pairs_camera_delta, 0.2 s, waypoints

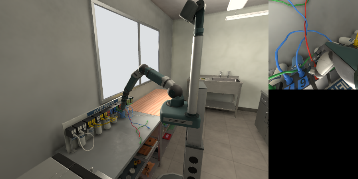R -132 221 1507, -14 39 91, -26 87 -41, 6, tips 17 32 106, 18 61 108, 6 44 74. Base. Camera 768, -4 -97 -25

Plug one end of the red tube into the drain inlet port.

position x=+0 y=+5 z=+2 rotation rx=-6.4 ry=+7.1 rz=-2.7 grip=+1 thumb thumb_x=+0 thumb_y=+0 thumb_z=+0 index index_x=-1 index_y=+1 index_z=+0 middle middle_x=+0 middle_y=-1 middle_z=-1 | base forward=+0 left=+0 turn_left=+0.0
